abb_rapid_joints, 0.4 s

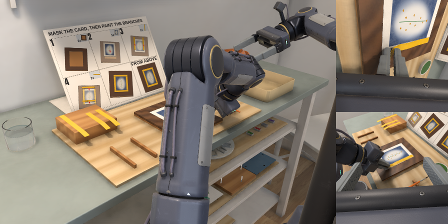R joints 16 28 -5 54 49 104 85, 529 -260 222, 11 91 -41, 99 -12 0, 110. L joints -49 49 3 76 -56 68 2, 512 -113 44, 58 20 -79, 75 26 61, 6. Torso joints 344. Base. Camera -265 373 506, 81 -37 -45, -41 -91 3
T_ROB_R: MoveAbsJ [16.0,27.9,-5.3,54.2,49.0,103.6,84.5], vmax, fine, tool0;
T_ROB_R: g_MoveTo 110.0;
T_ROB_L: MoveAbsJ [-49.1,48.9,3.2,76.3,-56.0,68.0,2.4], vmax, fine, tool0;
T_ROB_L: g_MoveTo 6.0;
Set_torso [344.5];
Set_base [0.0,0.0,0.0];

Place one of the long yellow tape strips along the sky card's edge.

T_ROB_L: MoveAbsJ [-51.1,48.0,3.6,77.8,-55.5,69.2,4.1], vmax, fine, tool0;
T_ROB_L: g_MoveTo 8.0;
